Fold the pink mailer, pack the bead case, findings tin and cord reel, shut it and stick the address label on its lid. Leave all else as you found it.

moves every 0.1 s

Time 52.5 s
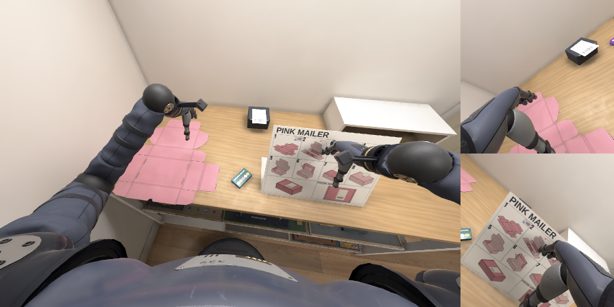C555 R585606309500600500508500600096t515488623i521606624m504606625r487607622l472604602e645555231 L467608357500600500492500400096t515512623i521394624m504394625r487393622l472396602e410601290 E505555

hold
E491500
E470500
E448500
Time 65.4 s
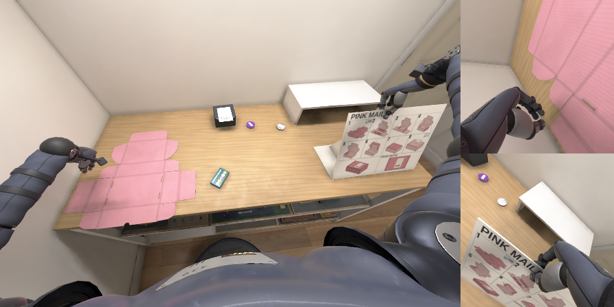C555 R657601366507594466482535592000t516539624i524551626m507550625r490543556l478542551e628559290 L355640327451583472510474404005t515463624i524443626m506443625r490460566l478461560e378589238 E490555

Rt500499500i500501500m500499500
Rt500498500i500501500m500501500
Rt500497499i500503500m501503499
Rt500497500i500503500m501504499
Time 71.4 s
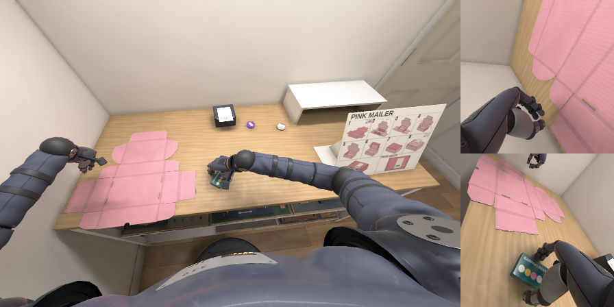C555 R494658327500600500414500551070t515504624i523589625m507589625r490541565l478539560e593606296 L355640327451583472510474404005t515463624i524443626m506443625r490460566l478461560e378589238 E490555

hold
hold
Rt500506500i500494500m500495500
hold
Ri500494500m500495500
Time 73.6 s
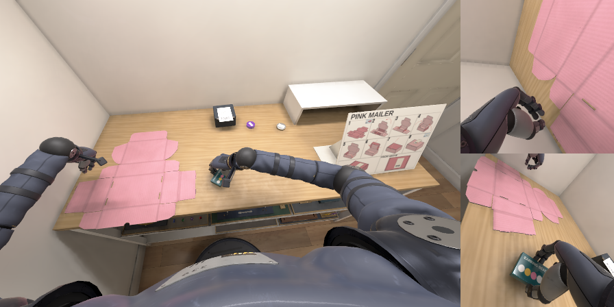C555 R495653328500600500415500552046t515515624i523576625m506577625r491541558l479540553e595604297 L355640327451583472510474404005t515463624i524443626m506443625r490460566l478461560e378589238 E490555

R529480523500508500500
R538494530500510500500t501527494r499501499l500501499
R541499532500511500500
R541499533500512500500e521485495
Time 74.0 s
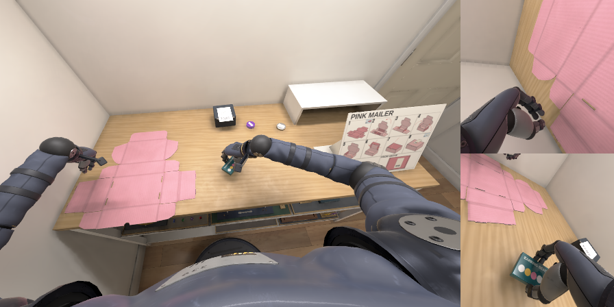C555 R510648340500600500423500563046t515515624i523576625m506577625r490542557l479541552e604598296 L355640327451583472510474404005t515463624i524443626m506443625r490460566l478461560e378589238 E490555

R540500532500512500500
R540499532500511500500r500501499l500501499
R540500531500511499500
R540499532501512499500
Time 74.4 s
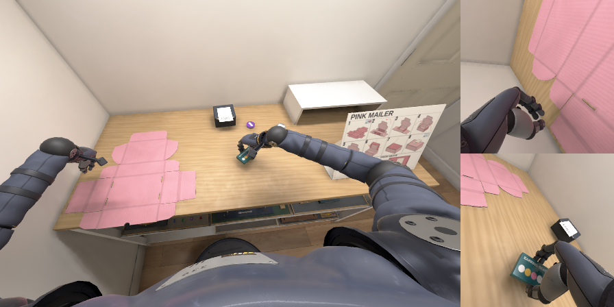C555 R528648354500600500435500576046t514515624i523576625m506577625r490543556l478542551e611593293 L355641327451583472510474404005t515463624i524443626m506443625r490460566l478461560e378589238 E490555

R540500532501512500500
R540500532500511500500
R540500532500511500500
R540499532500512500500
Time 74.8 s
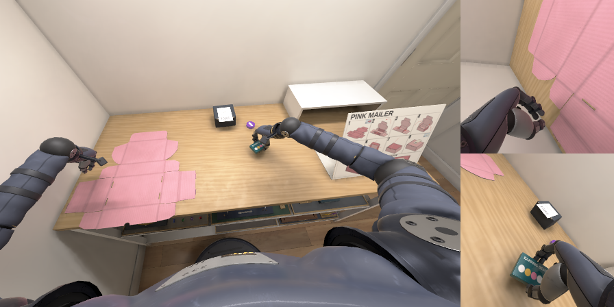C555 R545648368500600500449500586046t514515624i523576625m506577625r490543556l478542551e615589292 L355640327451583472510474404005t515463624i524443626m506443625r490460566l478461560e378589238 E490555

R540501532500512500500
R535508528501510500500
R527522521501507500500e495503503
R516528513500505499500e493506503
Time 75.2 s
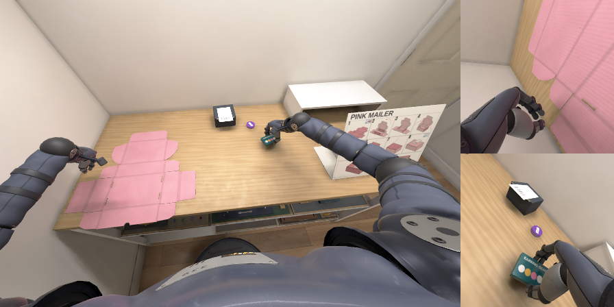C555 R560652380500600500462500592046t514515624i523576625m506577625r490543556l478542551e614589293 L355640327451583472510474404005t515463624i524443626m506443625r490460566l478461560e378589238 E490555

R506521505
R501511501
hold
Rt503527494
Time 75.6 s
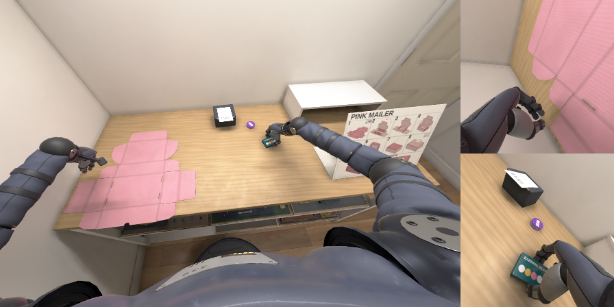C555 R562658382500600500464500593046t514515624i523576625m506577625r490543556l478542551e613591294 L355640327451583472510474404005t515463624i524443626m506443625r490460566l478461560e378589238 E490555

hold
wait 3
R499501499
hold
hold
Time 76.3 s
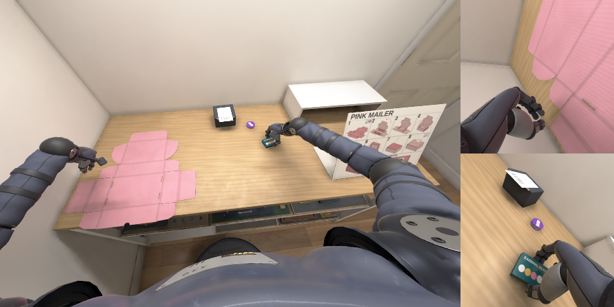C555 R561658381500600500464500593046t515516624i523576625m506577625r490543556l478542551e613591294 L355640327451583472510474404005t515463624i524443626m506443625r490460566l478461560e378589238 E490555

R500501500
hold
Rt502520496i499489498m500490497
Rt501507499i500496499m500497499
Rt500499500i500501500m500501500
Rt500498500i500502500m500502500
Rt500497500i500504500m500503500
Rt500496500i500504500m500504500
Rt500494500i500507500m500507500r500498504l500499504
